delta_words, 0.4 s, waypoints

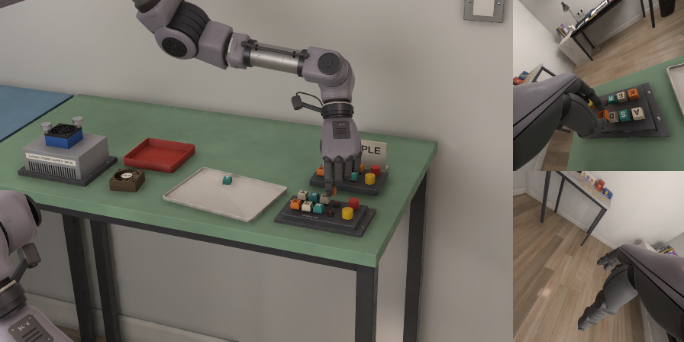R -238 670 741, 0 100 0, 84 0 -54, 96, tips 15 -12 123, 26 105 124, 5 106 125, -16 106 122, -40 102 103. L 126 800 1524, 0 100 0, 0 0 100, 4, tips 14 -33 124, 21 -59 125, 5 -45 63, -12 -42 56, -28 -40 51. Base. Camera 860, -1 45 89, 100 3 0

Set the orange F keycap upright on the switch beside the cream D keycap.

R right 0 tipaway 0 L right 12 down 3 near 6 cw 8 close 4t504484495i499516494m500500500r500500500l500501501 B500500500
